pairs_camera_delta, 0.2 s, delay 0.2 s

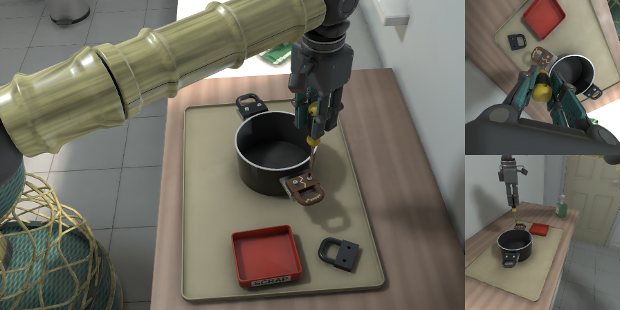R 139 -61 863, 5 68 73, -63 -54 55, 27. Camera 836, -5 -68 -73

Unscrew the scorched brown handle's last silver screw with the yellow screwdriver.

position x=-2 y=+0 z=-2 rotation rx=+2.5 ry=+34.3 rz=+36.1 grip=-9
